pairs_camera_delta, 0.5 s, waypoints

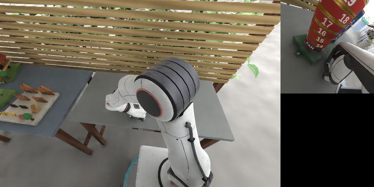R -14 166 814, 0 63 78, 97 -18 15, 6, tips 24 46 155, 25 85 157, 9 62 92, -14 58 82, -31 58 75. Base. Camera 736, 0 -63 -77

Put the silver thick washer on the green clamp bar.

position x=+5 y=-37 z=-51 rotation rx=-0.1 ry=-3.2 rz=-3.4 grip=-6 thumb thumb_x=+1 thumb_y=+8 thumb_z=-3 index index_x=+1 index_y=-7 index_z=-3 middle middle_x=+0 middle_y=+3 middle_z=-3 ring ring_x=+0 ring_y=+2 ring_z=-3 little little_x=+0 little_y=+1 little_z=-2 | base forward=+0 left=+0 turn_left=+0.0
